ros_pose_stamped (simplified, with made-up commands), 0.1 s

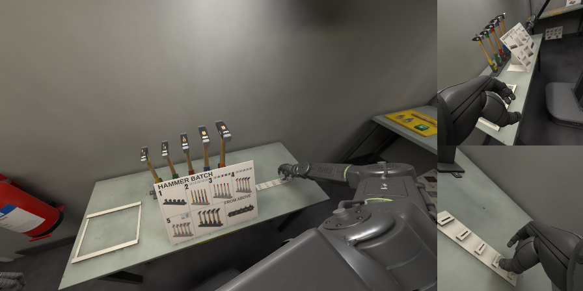R 405 -567 52, 1 1 -100, 99 -16 1, 15, tips 12 20 104, 12 59 105, 6 36 62, -9 33 55, -18 34 49. L 341 442 237, -34 -18 -92, -57 82 4, 23, tips 13 -21 105, 20 -58 105, 5 -57 105, -8 -34 55, -18 -33 49. Base. Head -25 44. Camera 126 -36 762, 65 -31 -70, -43 -90 0
right_pose: {position: {x: 0.4053, y: -0.5667, z: 0.0515}, orientation: {x: -0.760, y: -0.650, z: -0.009, w: 0.001}}
right_gripper: {position: 0.0152}
right_thumb: {thumb_x: 0.0121, thumb_y: 0.0196, thumb_z: 0.1044}
right_index: {index_x: 0.0123, index_y: 0.0587, index_z: 0.1055}
right_middle: {middle_x: 0.0056, middle_y: 0.0361, middle_z: 0.0624}
right_ring: {ring_x: -0.0087, ring_y: 0.0335, ring_z: 0.0551}
right_little: {little_x: -0.0184, little_y: 0.0336, little_z: 0.0491}
left_pose: {position: {x: 0.3406, y: 0.4419, z: 0.2366}, orientation: {x: 0.296, y: -0.935, z: 0.037, w: 0.191}}
left_gripper: {position: 0.0234}
left_thumb: {thumb_x: 0.0128, thumb_y: -0.0214, thumb_z: 0.1047}
left_index: {index_x: 0.0196, index_y: -0.0575, index_z: 0.1054}
left_middle: {middle_x: 0.0052, middle_y: -0.0573, middle_z: 0.1053}
left_ring: {ring_x: -0.0084, ring_y: -0.0341, ring_z: 0.0550}
left_little: {little_x: -0.0182, little_y: -0.0334, little_z: 0.0494}
base: {forward: 0.0000, left: 0.0000, turn_left: 0.000}
head: {pan: -0.441, tilt: 0.769}

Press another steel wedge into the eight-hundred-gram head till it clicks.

right_pose: {position: {x: 0.3990, y: -0.5697, z: 0.0423}, orientation: {x: -0.760, y: -0.650, z: -0.001, w: 0.000}}
right_gripper: {position: 0.0149}
right_thumb: {thumb_x: 0.0122, thumb_y: 0.0192, thumb_z: 0.1044}
right_index: {index_x: 0.0122, index_y: 0.0584, index_z: 0.1054}
right_middle: {middle_x: 0.0055, middle_y: 0.0362, middle_z: 0.0626}
right_ring: {ring_x: -0.0087, ring_y: 0.0335, ring_z: 0.0552}
right_little: {little_x: -0.0183, little_y: 0.0336, little_z: 0.0492}
left_pose: {position: {x: 0.3408, y: 0.4422, z: 0.2364}, orientation: {x: 0.296, y: -0.935, z: 0.037, w: 0.191}}
left_gripper: {position: 0.0235}
left_thumb: {thumb_x: 0.0127, thumb_y: -0.0215, thumb_z: 0.1047}
left_index: {index_x: 0.0196, index_y: -0.0577, index_z: 0.1054}
left_middle: {middle_x: 0.0052, middle_y: -0.0566, middle_z: 0.1052}
left_ring: {ring_x: -0.0085, ring_y: -0.0343, ring_z: 0.0549}
left_little: {little_x: -0.0180, little_y: -0.0335, little_z: 0.0490}
base: {forward: -0.0001, left: 0.0002, turn_left: 0.000}
